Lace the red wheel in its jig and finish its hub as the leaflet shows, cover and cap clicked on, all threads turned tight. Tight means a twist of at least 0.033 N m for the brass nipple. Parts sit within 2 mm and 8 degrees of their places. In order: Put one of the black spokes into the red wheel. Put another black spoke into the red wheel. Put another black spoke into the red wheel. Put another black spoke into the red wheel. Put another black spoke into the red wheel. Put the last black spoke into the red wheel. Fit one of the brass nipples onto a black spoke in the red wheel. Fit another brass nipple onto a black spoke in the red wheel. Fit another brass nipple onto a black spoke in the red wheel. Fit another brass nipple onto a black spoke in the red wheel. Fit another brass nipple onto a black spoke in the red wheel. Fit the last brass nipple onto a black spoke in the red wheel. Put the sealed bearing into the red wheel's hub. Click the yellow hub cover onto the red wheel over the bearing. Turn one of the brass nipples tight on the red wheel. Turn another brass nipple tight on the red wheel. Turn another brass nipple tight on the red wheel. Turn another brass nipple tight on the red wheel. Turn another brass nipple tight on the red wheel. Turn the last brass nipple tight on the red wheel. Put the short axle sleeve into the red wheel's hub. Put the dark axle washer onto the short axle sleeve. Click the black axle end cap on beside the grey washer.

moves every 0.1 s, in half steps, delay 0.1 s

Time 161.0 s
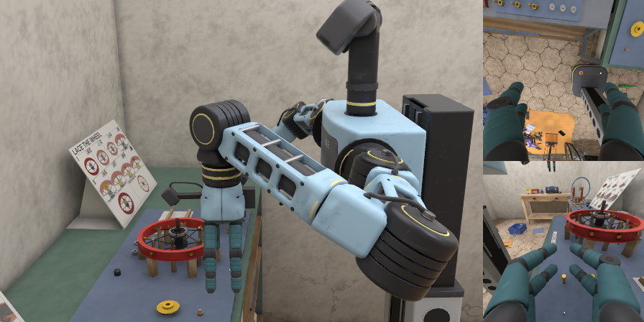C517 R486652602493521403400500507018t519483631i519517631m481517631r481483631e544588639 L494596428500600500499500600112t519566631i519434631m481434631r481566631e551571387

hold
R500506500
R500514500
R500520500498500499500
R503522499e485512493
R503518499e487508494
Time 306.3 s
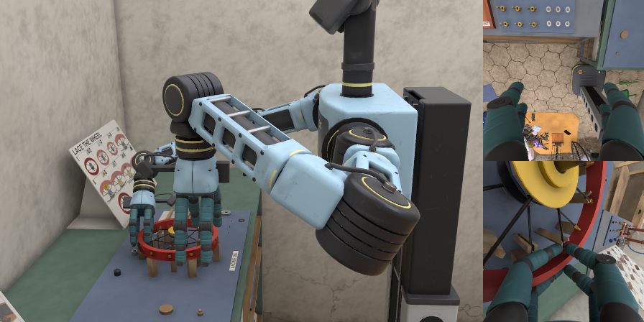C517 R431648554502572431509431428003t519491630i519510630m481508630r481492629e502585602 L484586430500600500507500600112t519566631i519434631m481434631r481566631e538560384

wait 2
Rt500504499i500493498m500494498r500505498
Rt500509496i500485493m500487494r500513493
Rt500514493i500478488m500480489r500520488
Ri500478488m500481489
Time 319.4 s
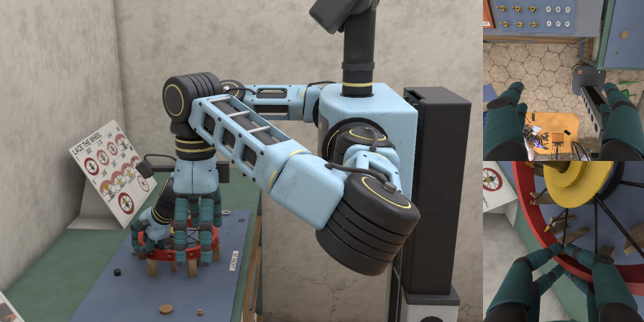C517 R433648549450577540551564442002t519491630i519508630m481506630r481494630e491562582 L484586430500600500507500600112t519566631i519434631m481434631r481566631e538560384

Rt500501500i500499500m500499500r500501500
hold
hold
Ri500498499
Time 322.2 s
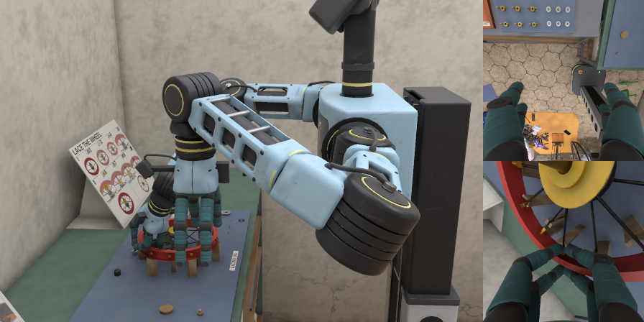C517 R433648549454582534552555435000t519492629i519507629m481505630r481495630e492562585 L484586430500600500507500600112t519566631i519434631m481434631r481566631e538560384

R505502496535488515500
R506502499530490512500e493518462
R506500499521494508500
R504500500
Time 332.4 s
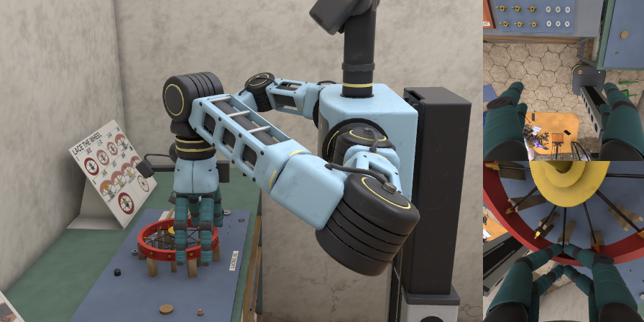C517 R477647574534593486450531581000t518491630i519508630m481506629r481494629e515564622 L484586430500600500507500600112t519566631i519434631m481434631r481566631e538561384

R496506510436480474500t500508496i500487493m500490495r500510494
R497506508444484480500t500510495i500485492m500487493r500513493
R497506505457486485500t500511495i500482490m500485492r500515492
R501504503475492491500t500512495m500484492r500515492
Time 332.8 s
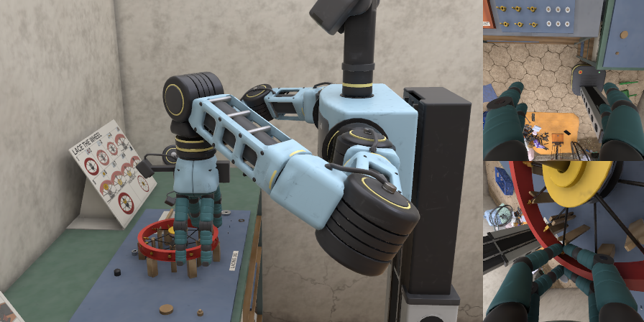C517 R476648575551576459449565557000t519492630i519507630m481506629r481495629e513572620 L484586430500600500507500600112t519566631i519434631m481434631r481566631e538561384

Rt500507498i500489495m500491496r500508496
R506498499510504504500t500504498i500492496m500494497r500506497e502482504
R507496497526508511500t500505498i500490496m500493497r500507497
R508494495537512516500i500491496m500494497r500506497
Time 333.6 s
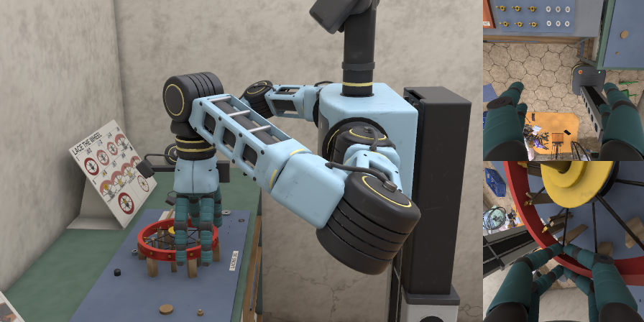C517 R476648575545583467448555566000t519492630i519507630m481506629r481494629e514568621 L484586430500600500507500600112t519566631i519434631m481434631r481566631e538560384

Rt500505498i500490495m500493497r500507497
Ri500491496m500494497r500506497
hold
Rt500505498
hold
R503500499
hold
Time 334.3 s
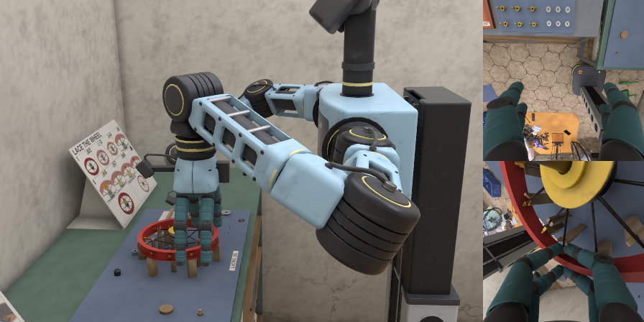C517 R476648575545583468448553567002t519491630i519509630m481507630r481493630e514568621 L484586430500600500507500600112t519566631i519434631m481434631r481566631e538560384

hold
Rt500502499i500495498m500497499r500503499
Rt500499500i500501500m500500501r500500501
Rt500498500i500502500m500502500r500498500
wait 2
R503500499
R503496499507502504500
R499490497516506508500
R500486496537514516500t500499500i500502500m500502500r500498500
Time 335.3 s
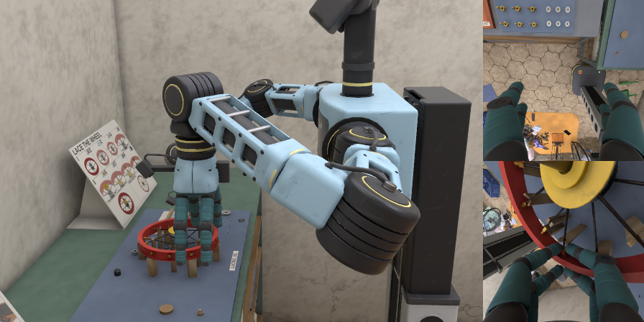C517 R476648575544585469448551568004t519490630i519510630m481508629r481492629e514567621 L484586430500600500507500600112t519566631i519434631m481434631r481566631e538560384

R505484489563522527500
R510486480586530539500t500498500i500503500m500502500r500497500
R512490472601536549500t500498500m500503501r500496501
R512498472606538554500t500499501i500501501m500503502r500497502
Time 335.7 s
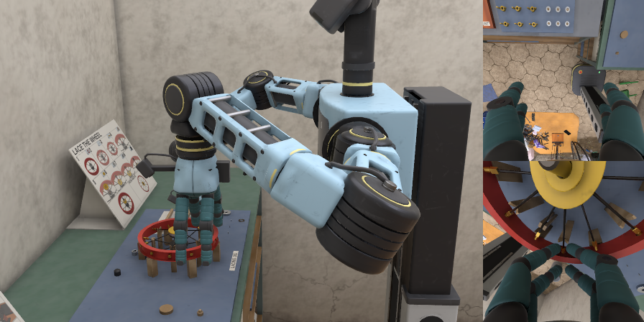C517 R477646573527596501453513588008t519488630i519512630m481510629r481490629e514561621 L484586430500600500507500600112t519566631i519434631m481434631r481566631e538560384

R512506477604538555500e410490380
R509512482592532553500t500500501r500499501
R507514488573524545500
R507512493553516533500
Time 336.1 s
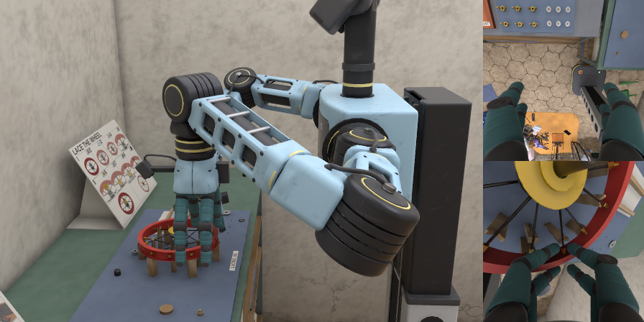C517 R478647571505585553478449584009t519487631i519513631m481513631r481487631e500557604 L484586430500600500507500600112t519566631i519434631m481434631r481566631e538560384

R507510500534510521500
R506506501519506512500t500503499i500496499m500496499r500503499
R505504503t500504499i500494498m500495498r500505498
Rt500503499m500495498
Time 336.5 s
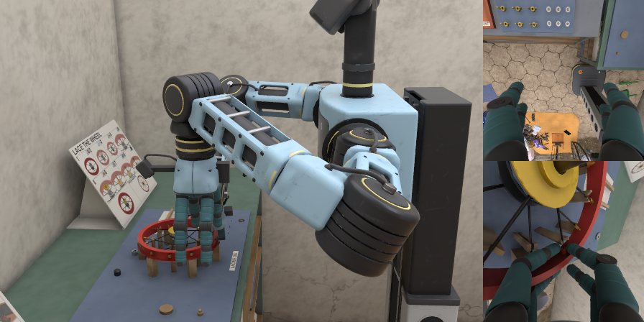C517 R478648570498573569491432572005t519490630i519510631m481511630r481489630e494561591 L484586430500600500507500600112t519566631i519434631m481434631r481566631e538560384

Rm500496499r500504499
Rt500501500i500497499
hold
Ri500496499
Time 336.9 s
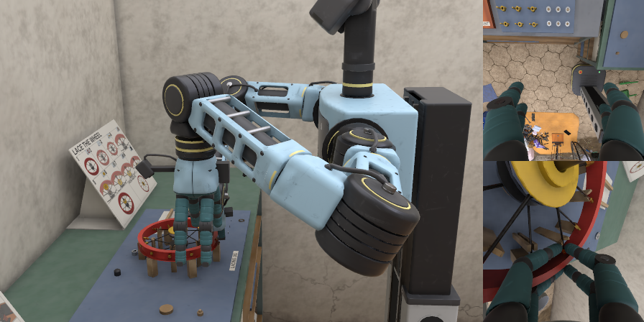C517 R478648570498573569491431572003t519491630i519509630m481508630r481492629e494561591 L484586430500600500507500600112t519566631i519434631m481434631r481566631e538561384

Rt500502500
Rm500498500r500502500
hold
Rt500501499i500497499m500499500r500501500
Ri500498499m500501500r500499500
Ri500499500
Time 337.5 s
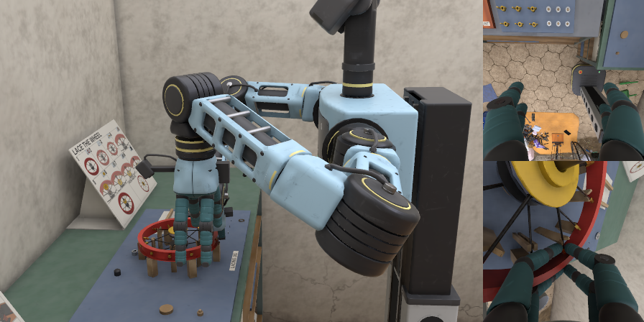C517 R478648570498573569491431572002t519491631i519509631m481507630r481493630e494561591 L484586430500600500507500600112t519566631i519434631m481434631r481566631e538561384

R502500504t500499500m500501500r500499500
Rm500501500
Rt500501500i500497499m500499500
Ri500496498m500498499r500502499
Rt500503499
hold
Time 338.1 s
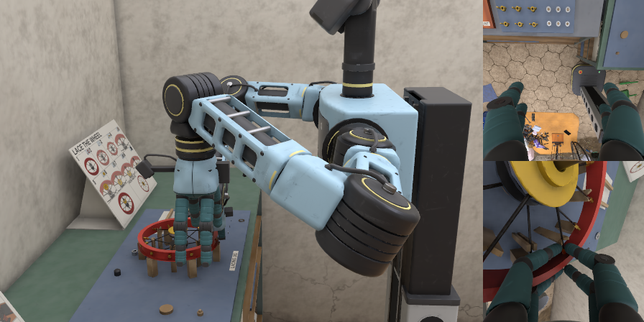C517 R478648571498573569491431572003t519491631i519509631m481508630r481492630e494561591 L484586430500600500507500600112t519566631i519434631m481434631r481566631e538561384

Rt500503499i500495498m500497499r500503499
Rt500508497i500488495m500490496r500510496
Rt500513493i500480489m500482490r500518490
Rt500515492i500477487m500480488r500521488
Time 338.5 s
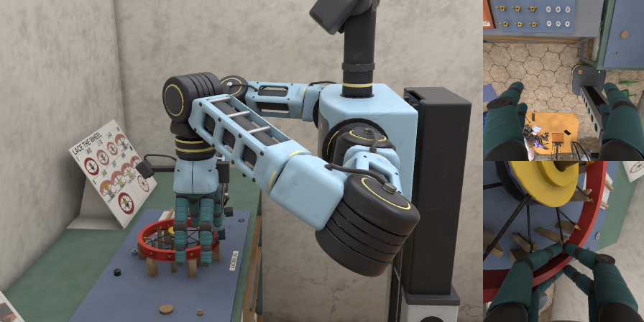C517 R478648571498573569491431572001t519492630i519509630m481506629r481493629e494561591 L484586430500600500507500600112t519566631i519434631m481434631r481566631e538561384

R501500503498500499500i500477487m500480488
R502498504490496494500
R503496507475492487500t500513494
R501494510458486476500t500511495i500480489m500484491r500516491
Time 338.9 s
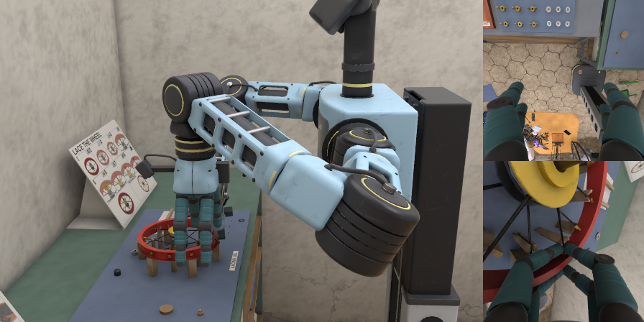C517 R478648571499575566489434574000t519493629i519508630m481505629r481495629e495560594 L484586430500600500507500600112t519566631i519434631m481434631r481566631e538561384

R500494512446482469500t500509496i500482491m500486493r500514493
R499494513437478465500t500511495i500480490m500484491r500516491
R498494515433476463500t500513494i500478488m500482490r500519490
R497496517431476464500i500476487m500480489r500520489
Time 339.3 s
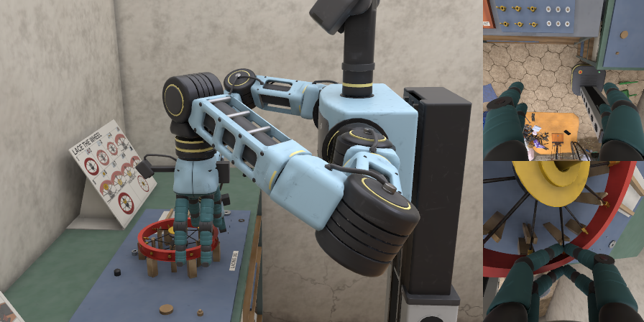C517 R478648572508591540470464588000t519493629i519508630m481505629r481495629e504558610 L484586430500600500507500600112t519566631i519434631m481434631r481566631e538561384

R495498516430476466500
R495500516431476467500m500480488
R495502516430476468500
R495504516430476468500
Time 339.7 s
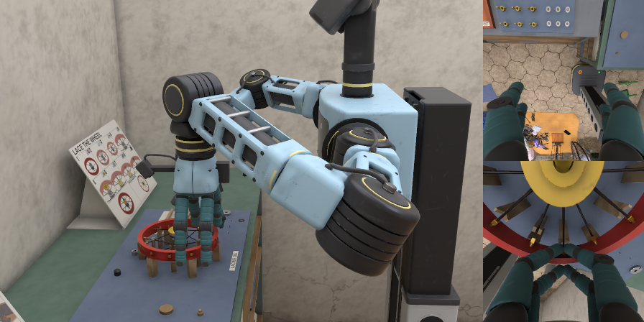C517 R478647573523597508456503590000t519493630i519508630m481505629r481495629e512560619 L484586430500600500507500600112t519566631i519434631m481434631r481566631e538561384

R494506513429476470500
R494508513429476470500
R495508511428478472500
R496508510439482476500
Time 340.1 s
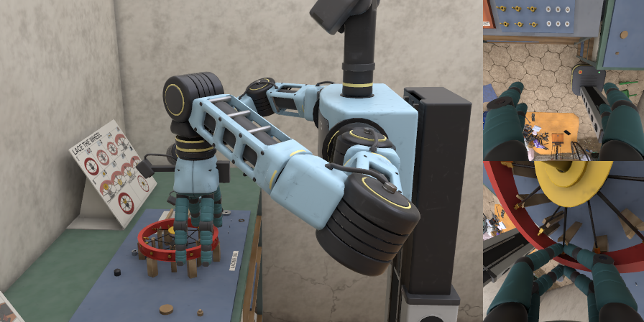C517 R477648575544585470448551568000t519493630i519507630m481505629r481495629e515570622 L484586430500600500507500600112t519566631i519434631m481434631r481566631e538561384

R499508506452486482500
R501504503471490489500
R503502499489496495500
R504500498510502504500
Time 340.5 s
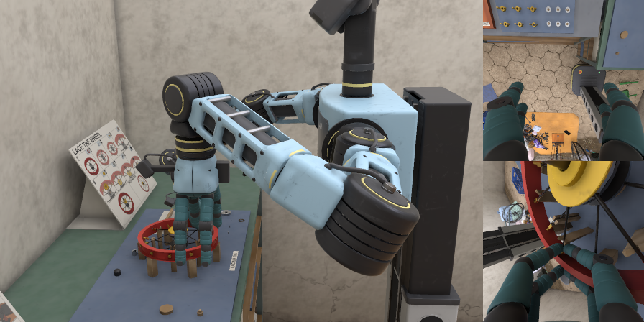C517 R476648576555569453450572548000t519493630i519507630m481505629r481495629e512575619 L484586430500600500507500600112t519566631i519434631m481434631r481566631e538561384

R507498497527508510500e509468512
R508494495538512514500
R508494495540512515500
R505496496529508511500
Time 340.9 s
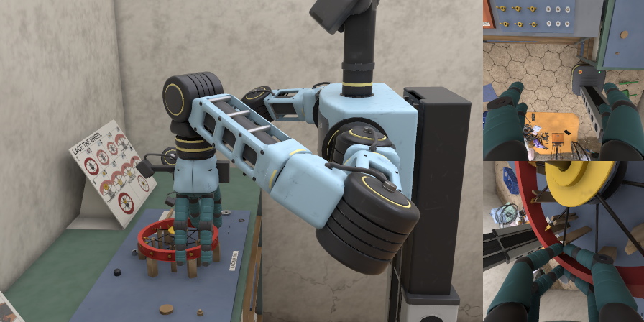C517 R476648575548579462448561560000t519492630i519507630m481505629r481495629e514570621 L484586430500600500507500600112t519566631i519434631m481434631r481566631e538560384

hold
R503500499503502502500
hold
hold
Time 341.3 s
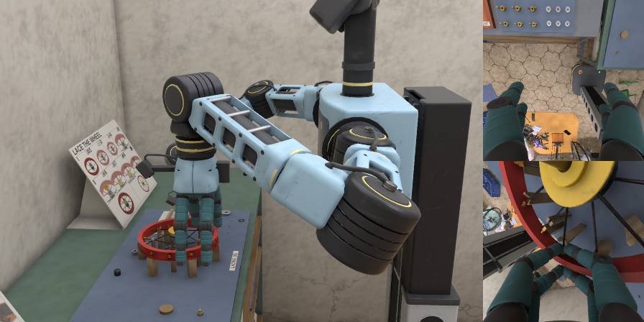C517 R477648575544584468448553567000t519492630i519507630m481505629r481495629e515568622 L484586430500600500507500600112t519566631i519434631m481434631r481566631e538560384

hold
Rt500507497i500488494m500490495r500510495
Rt500499500i500499500m500501500r500501500
Rt500498500i500502500m500502500r500498500
Rt500498500i500503500m500502500r500497500
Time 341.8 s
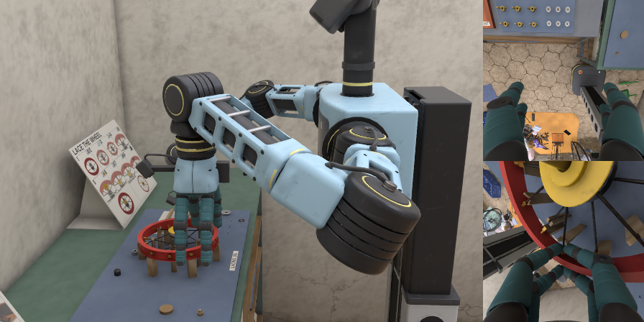C517 R477648575544584468448553567001t519491630i519508631m481507630r481494630e515568622 L484586430500600500507500600112t519566631i519434631m481434631r481566631e538560384

hold
hold
R500496500506502501500
R498490499517506506500
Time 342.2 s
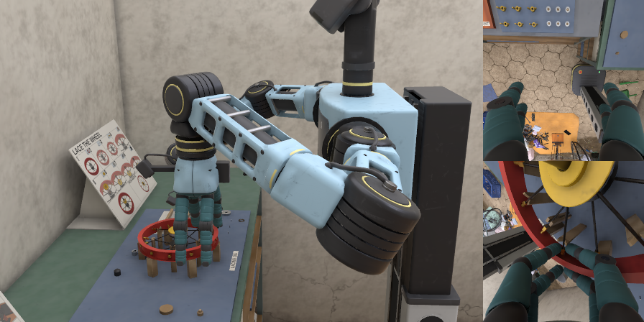C517 R477648575544584468448553567005t519490630i519510631m481508630r481492629e515568622 L484586430500600500507500600112t519566631i519434631m481434631r481566631e538560384

R499484494537512516500t500498500i500501500m500502500r500499500
R505482489565522528500i500503500m500504500r500497500
R510486480586530539500t500497500m500505501r500496501
R514490473601536549500r500496501
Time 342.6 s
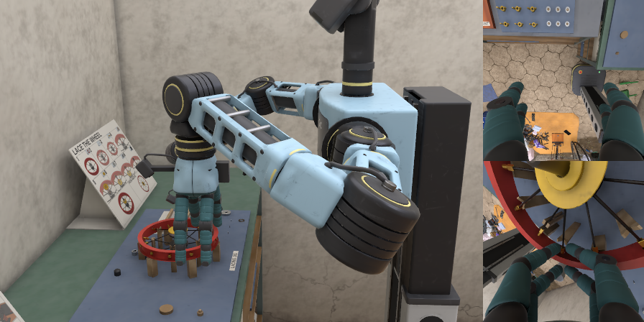C517 R476647575536592483450535579007t519488630i519511631m481509630r481491629e515564622 L484586430500600500507500600112t519566631i519434631m481434631r481566631e538560384

R512498472606538554500t500501500i500496499m500498500r500501500
R510506476603536557500t500503500i500495499m500496499r500504499e404472370
R507512481592532553500t499500500i500498500m500499500r500501500
R507514488574524544500t500501499i500497499m500497499r500503499
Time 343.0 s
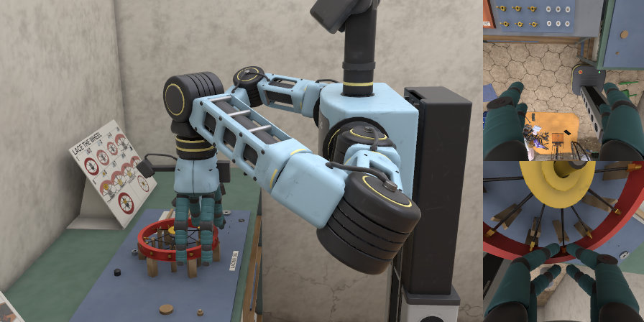C517 R478646571511593536468469590007t519488630i519511630m481511630r481489630e504557610 L484586430500600500507500600112t519566631i519434631m481434631r481566631e538560384

R508512495553518533500t500498501i500503501m500503501r500497501
R509510501532510520500t500499501
R508508503517506511500i500500501m500501501r500499501
R505504503508502505500t500502499i500496499m500496499r500504499
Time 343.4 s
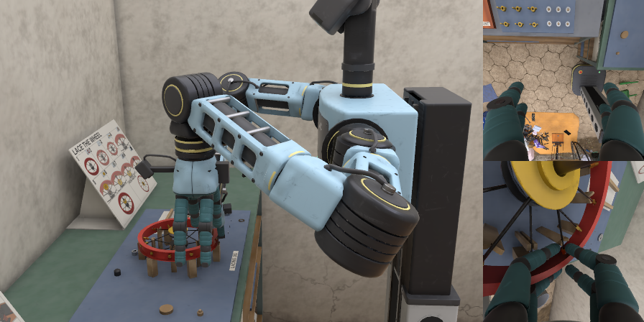C517 R478648571499574567490433574008t519488631i519511630m481511630r481489630e494559591 L484586430500600500507500600112t519566631i519434631m481434631r481566631e538560384

hold
Ri500496499m500496499
hold
hold
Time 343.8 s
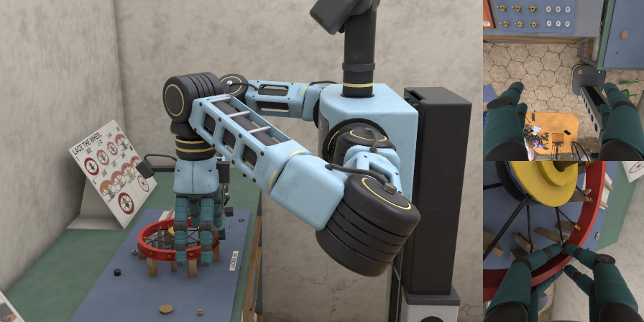C517 R479648571498572569491431572003t519490630i519509630m481507630r481492629e494560590 L484586430500600500507500600112t519566631i519434631m481434631r481566631e538560384

Rt500504499i500491496m500493497r500507497
Rt500508496i500484492m500486493r500514493
R502500504493498496500t500509496i500484492m500486493r500514493
R502498504483496489500t500509496i500483491m500485492r500515492
R500496507468490480500t500509496i500482491m500484492r500516492
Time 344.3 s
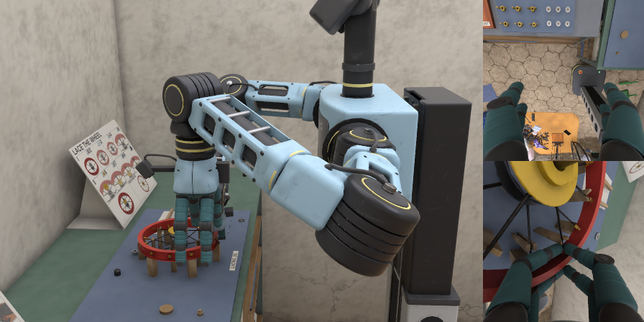C517 R479648571498574568490433573000t519492629i519507630m481505629r481494629e494559592 L484586430500600500507500600112t519566631i519434631m481434631r481566631e538561384

R498494511451484472500t500510496i500481490m500483491r500517491
R499494513439480465500i500480489
R498494515433476463500t500511495i500478487m500481489r500519489
R498496515431476464500
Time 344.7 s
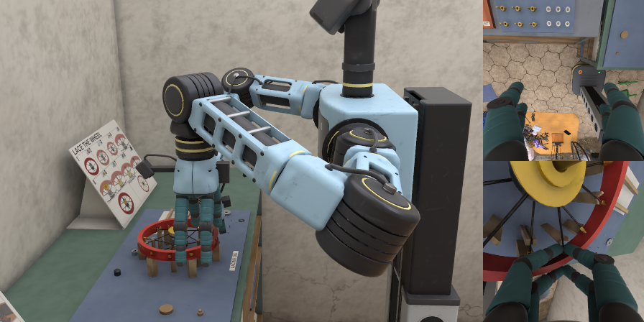C517 R478648572505587549476453585000t519492629i519507630m481505629r481495629e500557603 L484586430500600500507500600112t519566631i519434631m481434631r481566631e538561384

R496498514431474464500
R495500516430476466500
R495500516428476467500
R496502514427476469500
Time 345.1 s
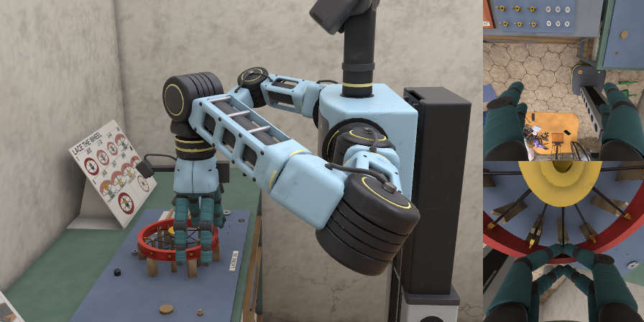C517 R478647573521597513458497591000t519492629i519507630m481505629r481495629e511559618 L484586430500600500507500600112t519566631i519434631m481434631r481566631e538561384

R494504513429476470500
R494506513429476470500
R495506511428476472500
R496508510433478475500
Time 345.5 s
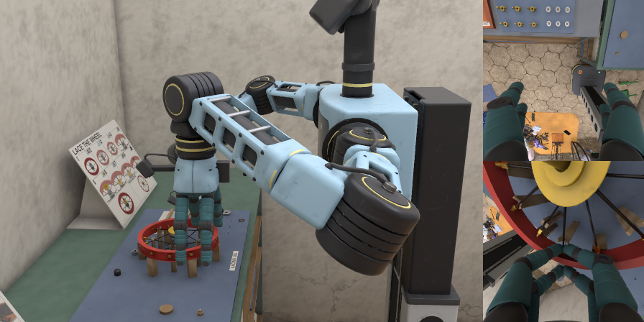C517 R477648575539589477449542575000t519492629i519507629m481505629r481495629e515566622 L484586430500600500507500600112t519566631i519434631m481434631r481566631e538561384

R496508507444484480500
R498506503462490486500
R502502501480494495500
R503500499500500500500e498494496
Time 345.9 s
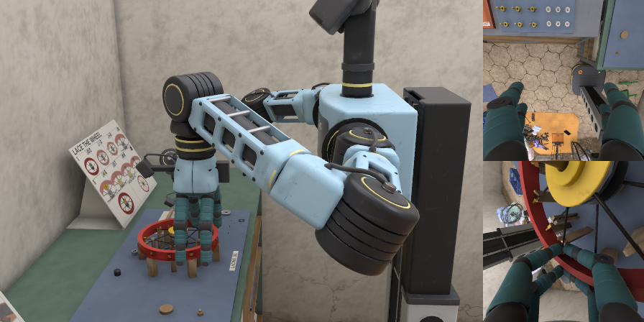C517 R476649575554571454450571550000t519492629i519507629m481505629r481495629e513574619 L484586430500600500507500600112t519566631i519434631m481434631r481566631e538561384

R506498499519504507500
R507496497533510511500
R508494495540512515500
R506494494534512514500
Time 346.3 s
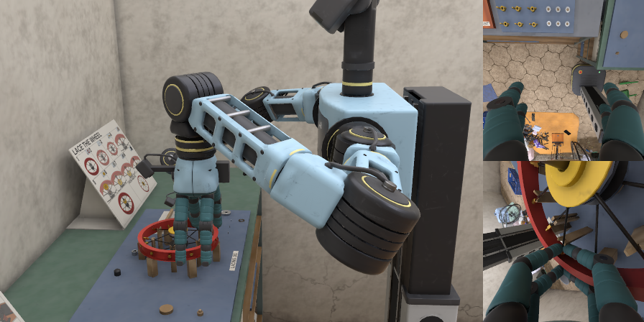C517 R476648575551575458449566555000t519492629i519507629m481505629r481495629e513572620 L484586430500600500507500600112t519566631i519434631m481434631r481566631e538560384

R505496496521506508500
hold
hold
Rt500509496i500482490m500484491r500516491
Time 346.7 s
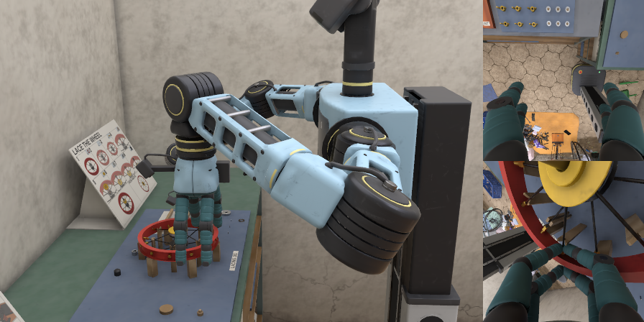C517 R477648575545584468449553567000t519492629i519507629m481505629r481495629e515568622 L484586430500600500507500600112t519566631i519434631m481434631r481566631e538560384

Rt500504499i500489495m500491496r500509496
Rt500502499i500494497m500495498r500505498
Rt500501499i500498499m500498499r500502499
R503498499502500501500t500499500i500501500m500501500r500499500
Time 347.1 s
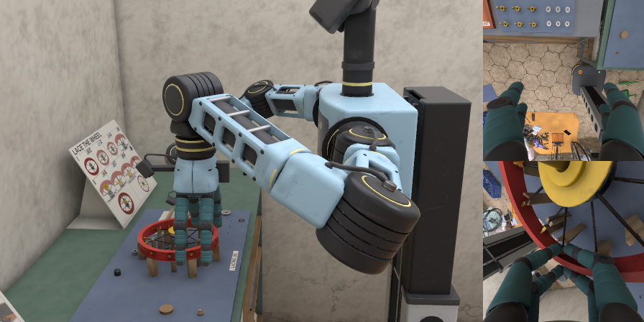C517 R477648575545583468449553567000t519491629i519507630m481506629r481494629e515568622 L484586430500600500507500600112t519566631i519434631m481434631r481566631e538560384

R501494498511504505500
R498488496526508511500
R501484491552518523500t500499499i500500499m500501499r500499499
R505482484576526533500e485444486
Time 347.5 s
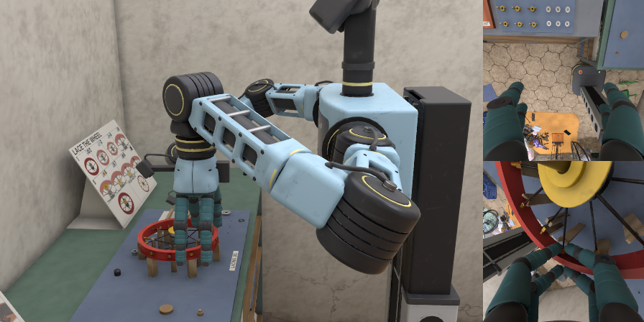C517 R476647575542586472449548571003t519490629i519509630m481507630r481493629e515567622 L484586430500600500507500600112t519566631i519434631m481434631r481566631e538560384

R512486477595534545500t500499500e462434460
R514494473605536551500t500495502i500503501m500504502r500496502
R513504475606538554500t500498502i500499500m500500501r500500501e414476395
R509510477600536555500i500503502m500504502r500496502e409506370
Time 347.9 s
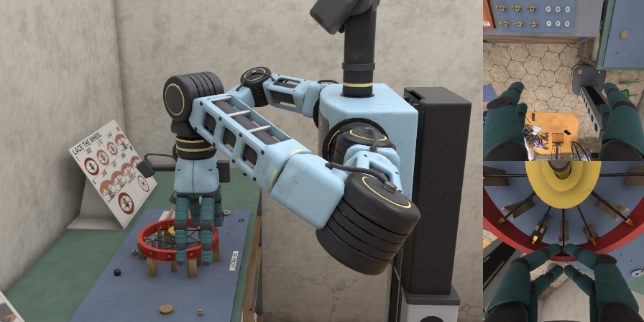C517 R477646572520597515459495591005t519488629i519509629m481509629r481491629e510557616 L485586430500600500507500600112t519566631i519434631m481434631r481566631e538561384

R508514484583528549500t500501500i500498500m500498500r500502500e425526378
R506514490563520539500t500500501i500503501m500503501r500497501e444526392
R507512497542512526500e467524428
R508508503525508516500t500503501i500500501m500500501r500499501
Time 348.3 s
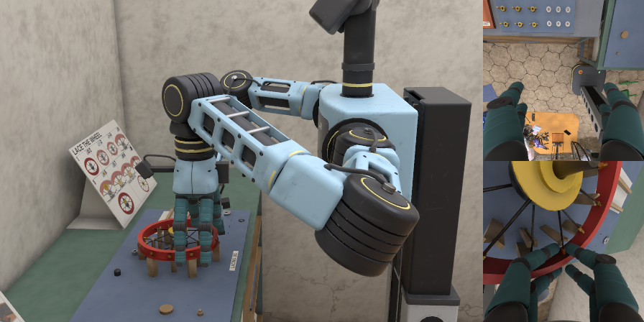C517 R478648570501578563486438577008t519487631i519511631m481510631r481490630e495560594 L484586430500600500507500600112t519566631i519434631m481434631r481566631e538560384

Rt500503499i500495499m500495499r500504499
R505504503i500494498m500494498r500506498
Rt500501500i500499500m500501500r500501500
Ri500501501m500502501r500498501
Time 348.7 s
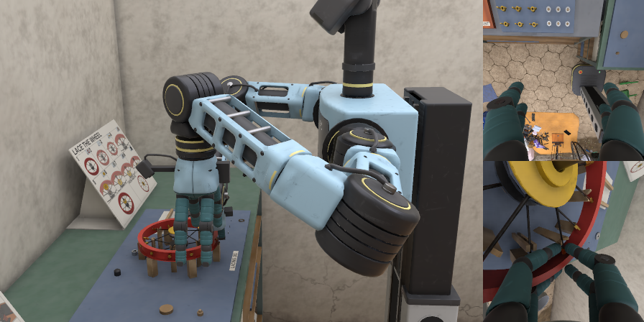C517 R478648571499573569491432572004t519490631i519509631m481508630r481491630e494561591 L484586430500600500507500600112t519566631i519434631m481434631r481566631e538561384

R502500501500500500500
hold
Rt499499500i500501500
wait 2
Rt500505500i500499500m500494500r500505500
R503500502
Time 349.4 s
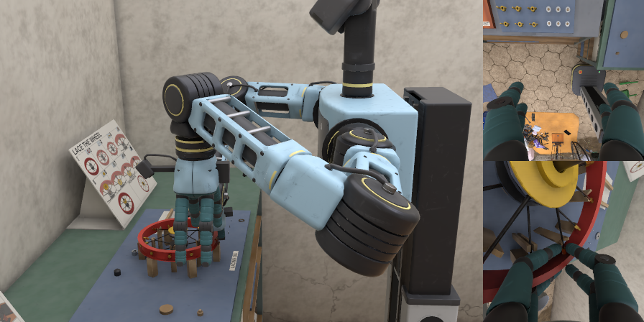C517 R478648571499573569491432572005t518490631i519511631m481510631r481490631e494561591 L484586430500600500507500600112t519566631i519434631m481434631r481566631e538561384

Rt500503500
Rt500503498i500494498m500495498r500504498
Rt500509495i500484493m500486492r500513493
Rt500515492i500476487m500478486r500522487
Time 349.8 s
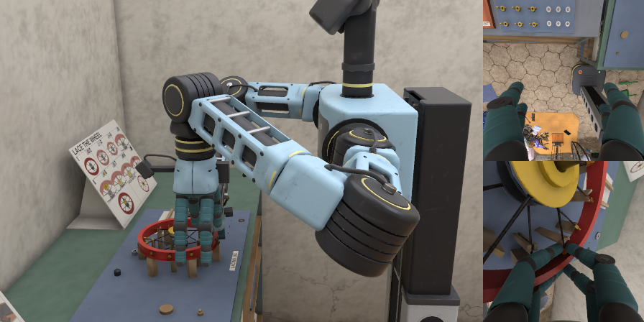C517 R478648570499573569491431572002t518492631i519511632m481506632r481493631e494561591 L484586430500600500507500600112t519566631i519434631m481434631r481566631e538561384

R502498504495498497500t500514493i500479489m500480488r500520489
R500496504485494491500t500508496i500487494m500488493r500512494
R500494507467488482500t500506497i500490495m500491495r500509495
R500494512451484472500t500508496i500487494m500488494r500512494
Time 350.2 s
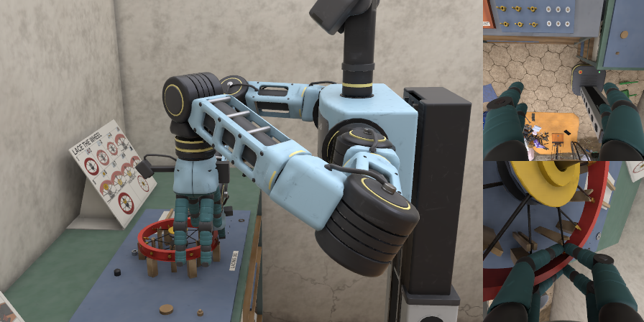C517 R478648571500576565487436575000t518493630i519508631m481505631r481494630e496560596 L484586430500600500507500600112t519566631i519434631m481434631r481566631e538561384

R499492513440480468500t500510495i500485492m500485492r500515492
R498494515435478464500t500512494i500482490m500483490r500517490
R496494514431476464500t500513494i500480489m500481489r500519489
R495496516430476466500t500514493i500477488m500478487r500521488
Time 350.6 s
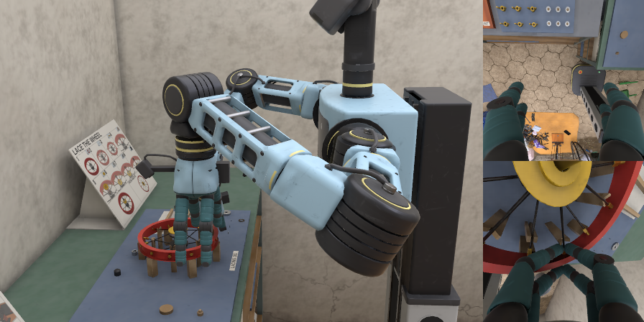C517 R478648572511593536468469589000t518493630i519508631m481505630r481494630e506558612 L484586430500600500507500600112t519566631i519434631m481434631r481566631e538561384

R495498516430476466500t500515492i500476486m500478486r500522487
R493500515430476468500
R493502515430476468500
R493504515429476470500
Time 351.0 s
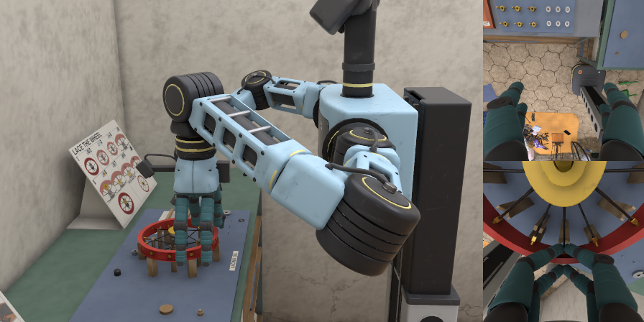C517 R477647573528596499453515587000t518494630i519508631m481505630r481494630e514563622 L484586430500600500507500600112t519566631i519434631m481434631r481566631e538561384

R493506515429476470500
R494508513428476472500
R494508510433478475500
R496508507444484480500
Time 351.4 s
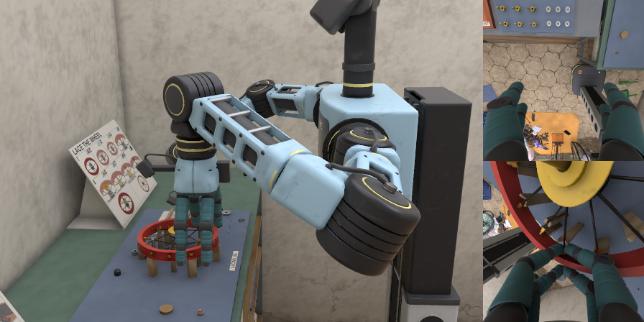C517 R477648575544584469449552568000t518494630i519508630m481505630r481494630e515569622 L484586430500600500507500600112t519566631i519434631m481434631r481566631e538561384

R498506503462490486500
R501504503481494493500
R502500501500500500500
R504498498519504507500e506476509
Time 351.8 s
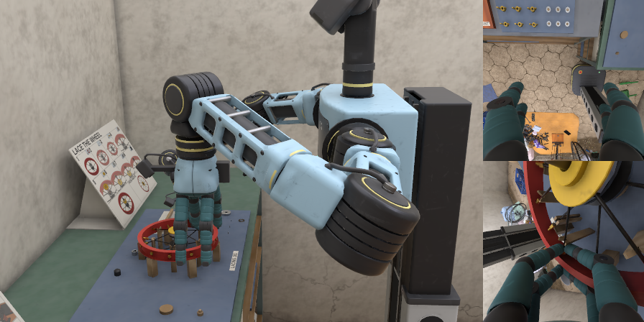C517 R476648575554569452450572548000t518494630i519508631m481505630r481494630e512576619 L484586430500600500507500600112t519566631i519434631m481434631r481566631e538561384

R505496496533510511500
R505494496540512515500t500513494i500479488m500480488r500520489
R505494496534512514500t500511495i500481490m500482490r500517491
R504496498521506508500t500513494i500479488m500480488r500520489
